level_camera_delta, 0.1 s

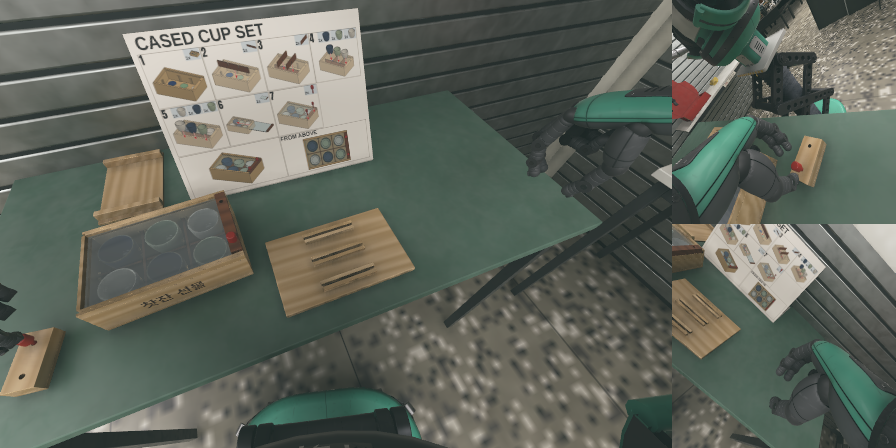R 295 254 265, -1 100 0, -51 -1 86, 30, tips 15 24 124, 24 69 125, 7 69 125, -10 40 66, -21 39 60. L -434 378 94, 9 100 -4, -87 10 48, 32, tips 15 -24 124, 24 -70 125, 6 -70 125, -10 -40 66, -21 -39 59. Base. Camera 1255, 1 81 59, 100 -2 0

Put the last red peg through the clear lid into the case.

R500500500500500500499t500500500i500500500r500500500l500500500 L500506501500500501501t500500500i500500500m500500500r500500500l500500500 B500500500
